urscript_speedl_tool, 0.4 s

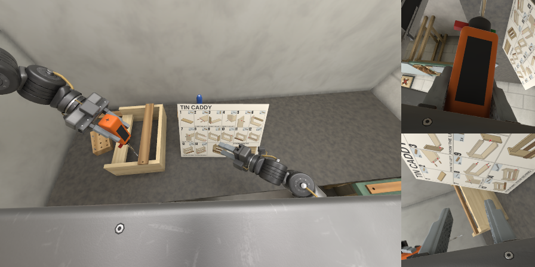R 95 571 275, -74 34 58, 26 94 -21, 44. L -251 389 247, 71 66 -25, 31 2 95, 42. Base. Camera 765, 0 85 53, 100 0 0

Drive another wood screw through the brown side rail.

speedl(in_tool([0.000, 0.000, 0.000, 0.00, 0.00, 0.00]), a=5) # right
rq_move(152) # right
speedl(in_tool([0.047, -0.016, 0.055, 0.09, -0.03, 0.10]), a=5) # left
rq_move(181) # left
set_base([0.000, 0.000, 0.000])
